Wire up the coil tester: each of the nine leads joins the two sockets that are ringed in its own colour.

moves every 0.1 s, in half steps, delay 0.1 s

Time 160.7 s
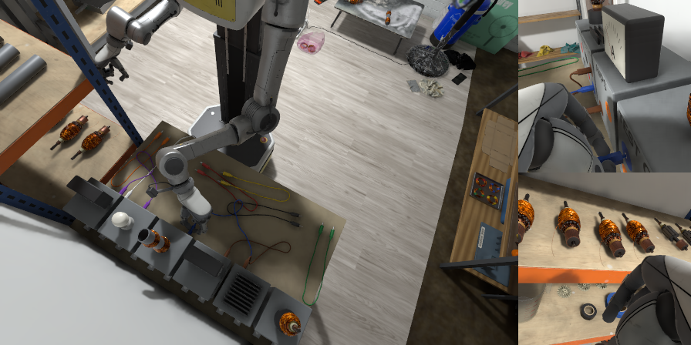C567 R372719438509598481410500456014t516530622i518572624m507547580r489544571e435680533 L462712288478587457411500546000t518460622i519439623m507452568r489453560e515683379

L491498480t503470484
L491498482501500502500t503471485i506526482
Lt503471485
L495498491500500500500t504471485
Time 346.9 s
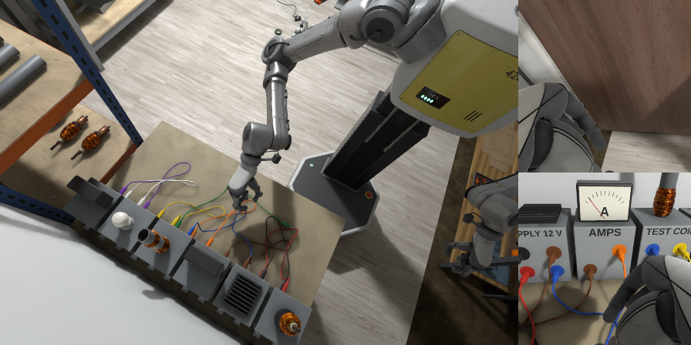C567 R511710309535585460425500433013t516530622i518572624m506546581r490544571e531669433 L676719268479598498489500599013t516470622i518429624m507453580r489457571e761661337

R565524492500454500500
R554532491499464498500
R538534493499478498500e476488481
R521530495500490500500
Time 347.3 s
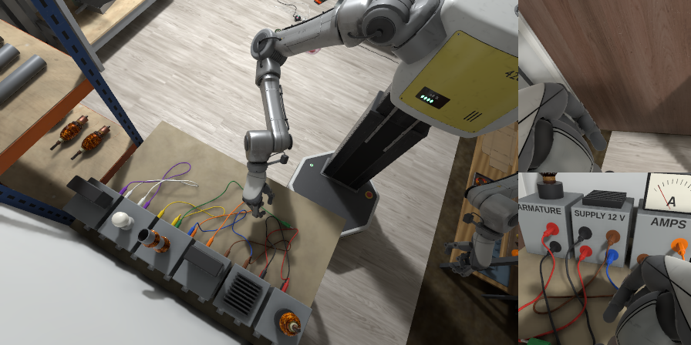C567 R524715307545585472448500415013t516530622i518572624m506546581r490544571e521661431 L676719268479598498489500599013t516470622i518429624m507453580r489457571e761661337

R509516497500496500500
R504506499
hold
hold
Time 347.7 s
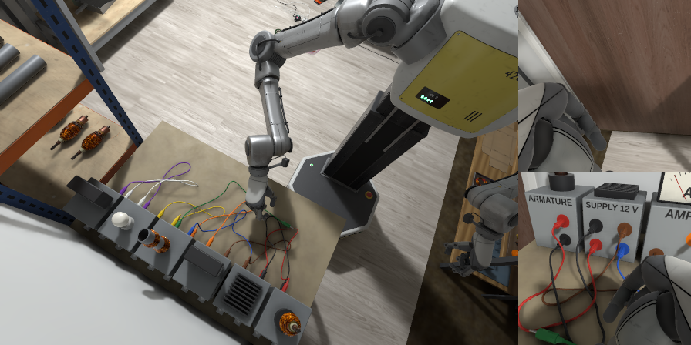C567 R525719307546585474450500413013t516530622i518572624m506546581r490544571e520661429 L676719268479598498489500599013t516470622i518429624m507453580r489457571e761661337

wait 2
R513500495t501503500i501496500
R527504486t500503499i500497499m500501499
R543510476t501512497i502487495m500500497r500500498
R555514470t500502500i500498500m500501500r499500500
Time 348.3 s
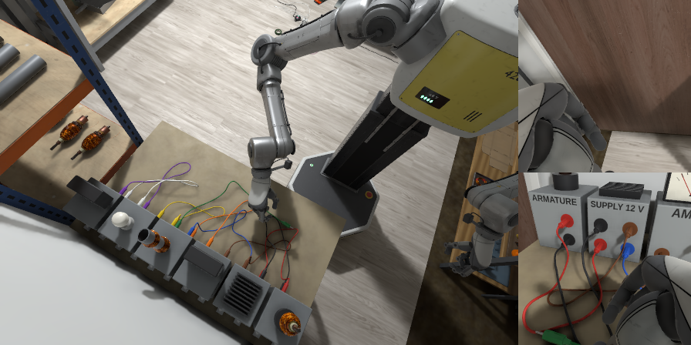C567 R529719305546585474450500413010t517532622i518569623m506547580r490544571e522664428 L676719268479598498489500599013t516470622i518429624m507453580r489457571e761661337

R557516469t500504499i501495499m500500501r500500499
R551520471t499497502i499503503r500500501
R534526482
R518530491i499502501
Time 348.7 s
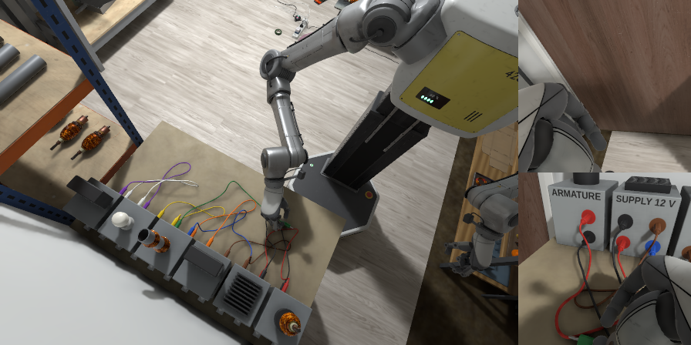C567 R539724298546585474450500413004t517536622i519566623m507547580r489544571e529673422 L676719268479598498489500599013t516470622i518429624m507453580r489457571e761661337

R506528500t500499500
R503526501500502500500
hold
R501504502
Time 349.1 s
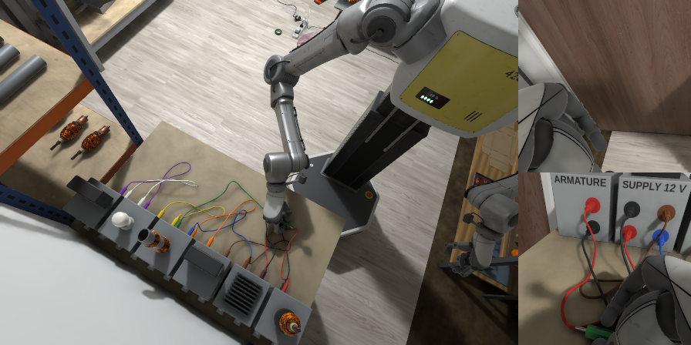C567 R541730298546585473450500414006t517535622i518567624m507547580r489544571e533676421 L676719268479598498489500599013t516470622i518429624m507453580r489457571e761661337

hold
hold
Rt500501500i500498500
Rt501505500i501495500
hold
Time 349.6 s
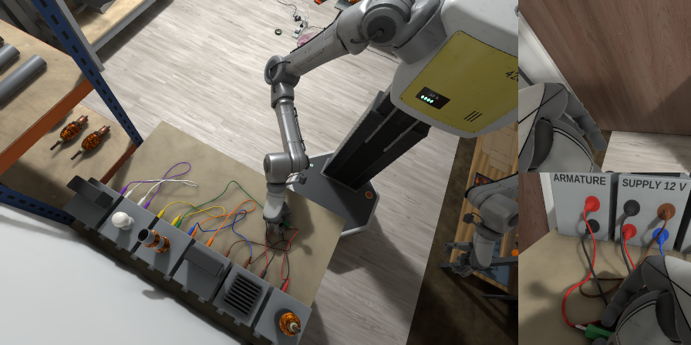C567 R541730298546585473449500414006t517535622i518566624m507547580r489544571e534676421 L676719268479598498489500599013t516470622i518429624m507453580r489457571e761661337

Rt501505500i501495500
Rt500501500i500498499
Rt501509497i501490495m500500499r500500498
Rt502517493i503482490m500500496r500500497
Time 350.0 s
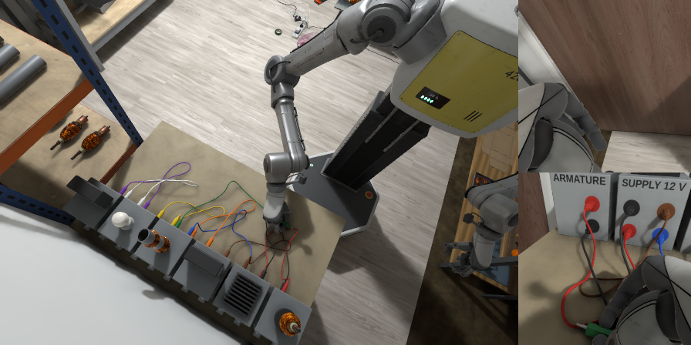C567 R540730298546585473449500414001t518538623i519563624m507547580r489544571e534676421 L676719268479598498489500599013t516470622i518429624m507453580r489457571e761661337

Rt502523490i504478487r500500497
Rt502522490m500500497r500500497
Rt502522490m500500497r500500497
Rt502522490m500500497r500500497
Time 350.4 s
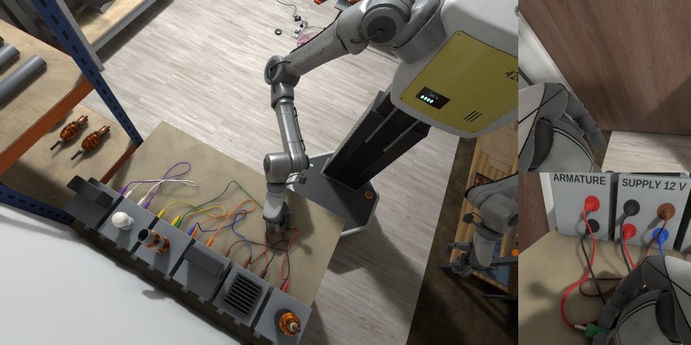C567 R540730298546585473449500414000t518540622i520561623m507547576r489544567e534676421 L676719268479598498489500599013t516470622i518429624m507453580r489457571e761661337

Rt502522490m500500497r500500497
Rt502522490m500500497r500501497
R501496502t502522490m500500497r500501497
R496484506t502522490m500500497r500501497
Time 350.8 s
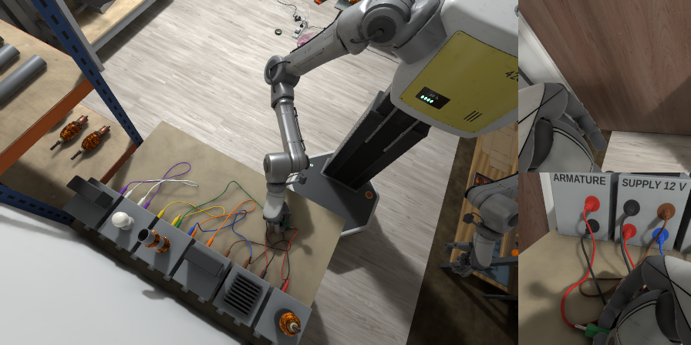C567 R541730298546585473449500414000t518540622i520561623m507547572r489544564e534676421 L676719268479598498489500599013t516470622i518429624m507453580r489457571e761661337

R490468508t502522490m500501497r500501498
R482454510t502522490r500501498
R475446513500504500500t502522490r500501499
R455438516500516500500t502522490m500501499r500501499
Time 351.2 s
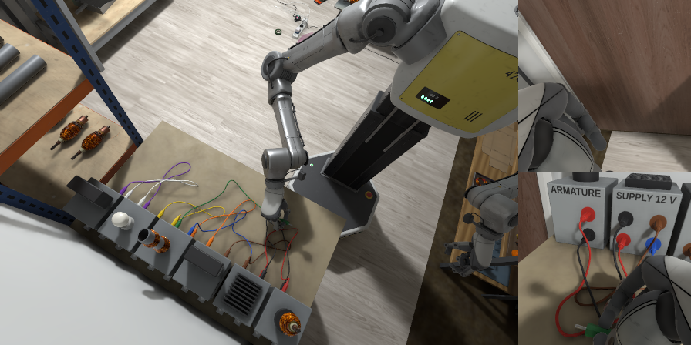C567 R538723299546585473449500414000t518540622i520561623m507548569r489546561e531674422 L676719268479598498489500599013t516470622i518429624m507453580r489457571e761661337

R435432519501530502500t502522490
R416426521501540502500t502522490
R404426521501548502500t502522490
R394436523503554501500t502522490e511506502
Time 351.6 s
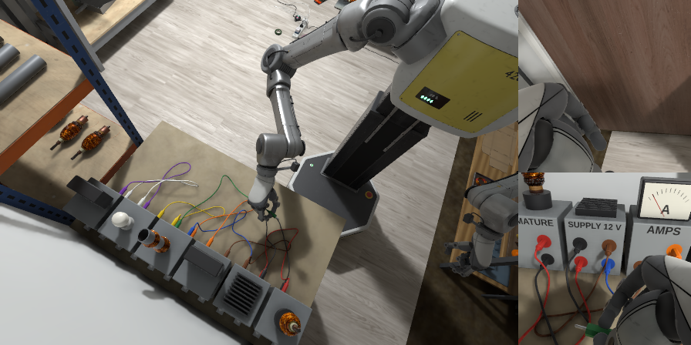C567 R523709302538585464432500427000t518540622i520561623m507549568r489546560e531672427 L676719268479598498489500599013t516470622i518429624m507453580r489457571e761661337

R387452523503556501500t502522490
R381472523503558503500t502522490
R379486524503560503500t502522490
R381494523503562503500t502522490
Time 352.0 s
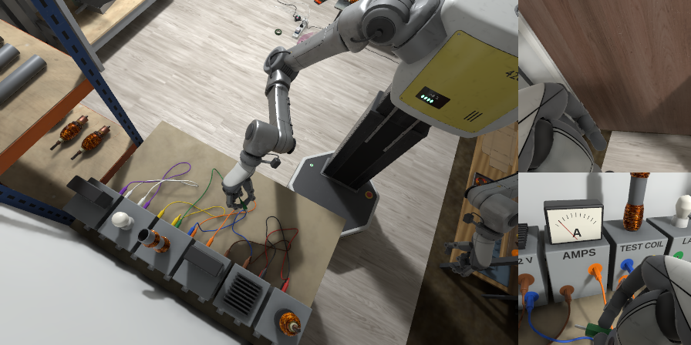C567 R499700307521586454409500459000t518540622i520561623m507549568r489546560e533674426 L676719268479598498489500599013t516470622i518429624m507453580r489457571e761661337

R381500523503562503500t502522490e510526445
R380504521503562501500t502522490e501520438
R378506522504562501500t502522490e494514430
R380512521504562501500t502522490e491512420
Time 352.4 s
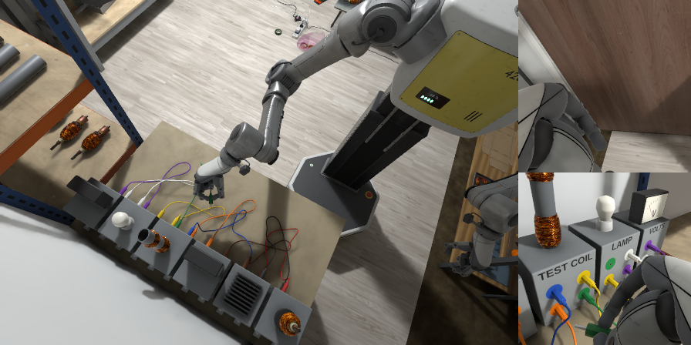C567 R474700311501587450400501500000t518540622i520561623m507549568r489546560e535678416 L676719268479598498489500599013t516470622i518429624m507453580r489457571e761661337

R382518521505560502500t502522490e485506416
R389524516504556501500t502522490e480500414
R397528509503550501500t502522490e476492413
R420534490503536501500t502522490e478488419
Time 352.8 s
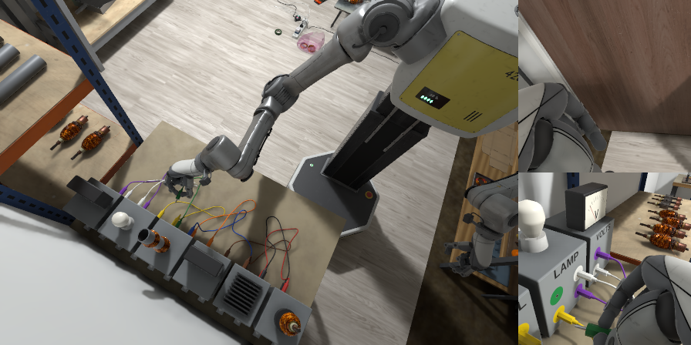C567 R449704315483588456408501539000t518540622i520561623m507549568r489546560e532679400 L676719268479598498489500599013t516470622i518429624m507453580r489457571e761661337

R444536473503522501500t502522490
R467530467t502522490
R482522474501504502500t502522490
R493512486t502522490
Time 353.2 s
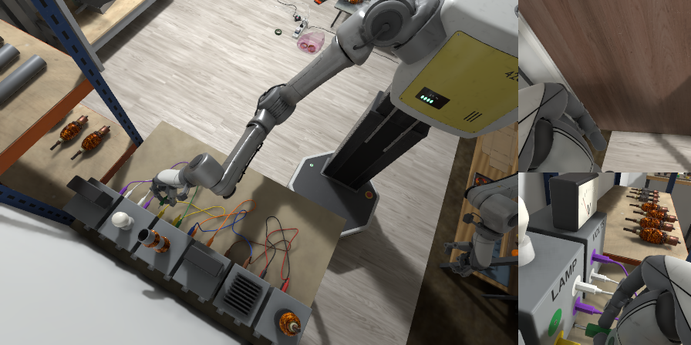C567 R438711310477589460414501551000t518540622i520561623m507549568r489546560e528677386 L676719268479598498489500599013t516470622i518429624m507453580r489457571e761661337

Rt502522490
Rt502522490
Rt502522490
Rt502522490
Rt502522490
R502498499t502522490
